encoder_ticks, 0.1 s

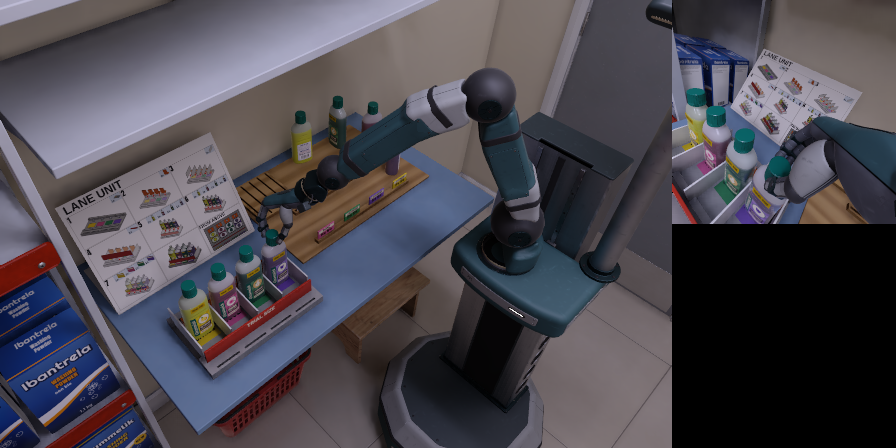R joints 50 16 118 4 34, 441 -404 1043, 37 8 -93, 24 -97 1, 25, tips 16 25 125, 21 65 125, 4 64 125. Torso joints 647. Base. Camera 947 349 2022, -47 -50 -72, -73 68 1
2616,2226,3390,2089,2434,25,16,25,125,21,65,125,4,64,125,647,0,0,2048

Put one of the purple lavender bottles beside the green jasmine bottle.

2616,2227,3390,2089,2434,10,16,42,120,21,55,122,5,58,122,647,0,0,2048
